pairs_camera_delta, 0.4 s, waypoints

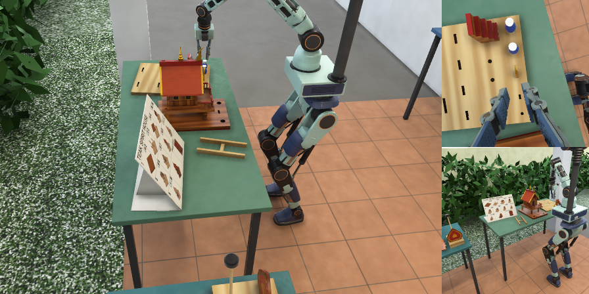R -94 -497 2154, -5 65 76, 99 -6 11, 26. Base. Camera 1903, 4 -77 -63

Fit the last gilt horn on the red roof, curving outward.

position x=-2 y=+45 z=+69 rotation rx=+1.3 ry=+5.4 rz=+5.1 | base forward=+0 left=+0 turn_left=+0.0
